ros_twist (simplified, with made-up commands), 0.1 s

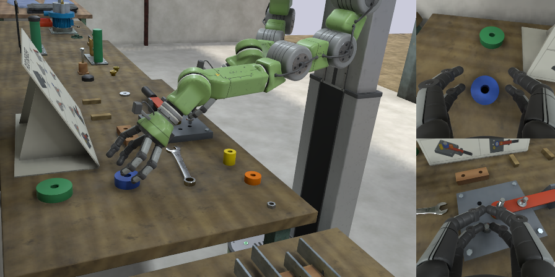R 524 45 969, 69 -17 -71, -24 -97 0, 0, tips 19 -6 146, 18 7 146, -18 14 147, -18 -10 147. L 791 307 944, 71 7 -70, 11 -99 1, 80, tips 19 48 147, 18 -48 147, -18 -47 147, -18 47 147. Base. Camera 1017 1225 1424, -40 -83 -39, -91 41 7

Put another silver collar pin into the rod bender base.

right_twist: {linear: {x: 0.005, y: 0.004, z: -0.019}, angular: {x: 0.00, y: 0.00, z: 0.00}}
right_gripper: {position: 0.000}
right_thumb: {thumb_x: 0.000, thumb_y: 0.000, thumb_z: 0.000}
right_index: {index_x: 0.000, index_y: 0.000, index_z: 0.000}
right_middle: {middle_x: 0.000, middle_y: 0.000, middle_z: 0.000}
right_ring: {ring_x: 0.000, ring_y: 0.000, ring_z: 0.000}
left_twist: {linear: {x: 0.000, y: 0.000, z: 0.000}, angular: {x: 0.00, y: 0.00, z: 0.00}}
left_gripper: {position: 0.080}
left_thumb: {thumb_x: 0.000, thumb_y: 0.000, thumb_z: 0.000}
left_index: {index_x: 0.000, index_y: 0.000, index_z: 0.000}
left_middle: {middle_x: 0.000, middle_y: 0.000, middle_z: 0.000}
left_ring: {ring_x: 0.000, ring_y: 0.000, ring_z: 0.000}
cmd_vel: {linear: {x: 0.000, y: 0.000}, angular: {z: 0.00}}
